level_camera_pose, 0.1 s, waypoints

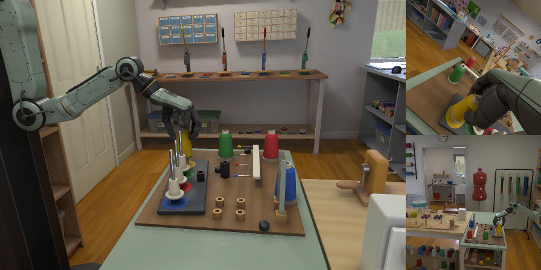R -77 292 897, 9 100 0, 100 -9 -5, 37, tips 19 27 149, 31 83 150, 8 83 150, -13 51 67. Camera 1282, -1 31 95, 100 4 0
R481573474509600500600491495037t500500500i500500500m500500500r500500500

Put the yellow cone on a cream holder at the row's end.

R481573474509600499599491494040t500498500i500502500m500502500
